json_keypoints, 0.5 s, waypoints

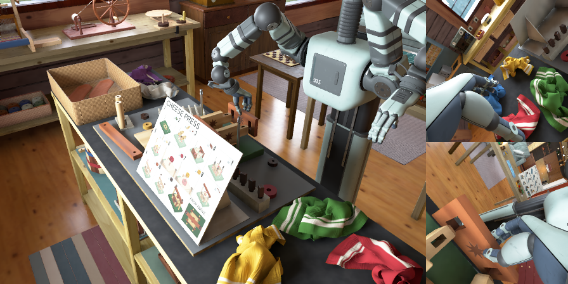R 336 -220 948, 2 20 -98, -100 6 0, 11, tips 13 27 105, 21 50 106, 5 51 105, -8 36 47. L 359 368 1155, 0 0 -100, -100 0 0, 81, tips 13 10 103, 18 -89 104, 3 -89 105, -11 -90 102. Base. Camera 1167 745 1633, -48 -68 -55, -82 58 0
{"right": {"points": [333.7, -244.0, 1065.0, 351.0, -220.4, 947.7, 320.5, -218.6, 947.5], "thumb": [12.9, 27.2, 104.8], "index": [20.6, 50.2, 106.0], "middle": [5.2, 50.6, 105.1], "ring": [-8.3, 35.6, 47.3]}, "left": {"points": [358.9, 368.2, 1275.1, 308.4, 368.0, 1155.2, 409.0, 368.0, 1155.1], "thumb": [12.6, 10.3, 103.3], "index": [17.7, -89.0, 104.3], "middle": [3.3, -89.5, 105.3], "ring": [-10.5, -90.1, 102.1]}, "base": [0.0, 0.0, 0.000]}

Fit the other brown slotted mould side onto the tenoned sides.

{"right": {"points": [345.9, -240.0, 1057.4, 356.6, -218.8, 939.4, 336.6, -217.5, 939.5], "thumb": [15.5, 48.4, 96.7], "index": [18.2, 38.6, 101.9], "middle": [4.6, 41.0, 100.5], "ring": [-8.3, 35.2, 47.2]}, "left": {"points": [358.9, 368.5, 1275.0, 308.4, 368.2, 1155.1, 409.0, 368.3, 1155.0]}}
